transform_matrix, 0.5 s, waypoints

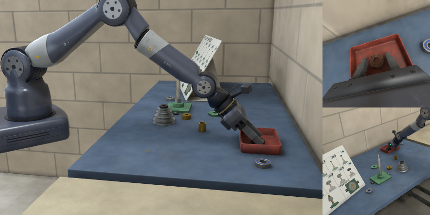R 585 -527 22, 51 -51 -70, -70 -71 1, 54. Base. Camera -176 -1168 382, 53 81 -27, 84 -55 -1
matrix: 0.500 -0.702 0.507 0.585 -0.487 -0.713 -0.505 -0.527 0.716 0.006 -0.698 0.022; gripper: 0.054
base: 0.000 0.000 0.000

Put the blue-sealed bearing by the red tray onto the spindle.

matrix: 0.481 -0.730 0.486 0.555 -0.507 -0.683 -0.526 -0.539 0.716 0.006 -0.698 0.068; gripper: 0.063
